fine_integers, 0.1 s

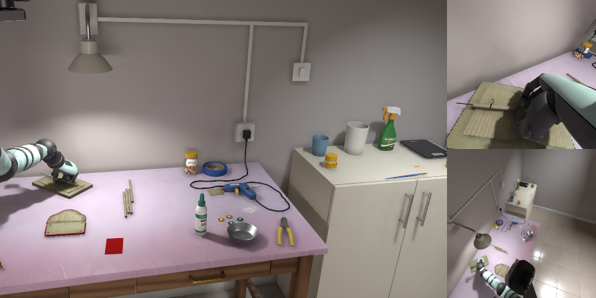R 575 425 20, -5 36 -93, 99 -11 -9, 0, tips 16 36 108, 21 53 109, 5 44 68, -12 41 61, -27 38 54. Base. Camera -349 -1028 860, 75 54 -38, 60 -80 6
57471,42495,1976,-21189,-18591,-2923,0,1574,3559,10798,2138,5275,10918,500,4384,6758,-1151,4107,6069,-2732,3846,5439,0,0,0

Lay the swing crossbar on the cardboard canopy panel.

57473,42496,1276,-21195,-18589,-2942,0,1584,3830,10630,2139,5081,10803,500,4383,6768,-1153,4105,6078,-2711,3857,5440,26,-2,-1
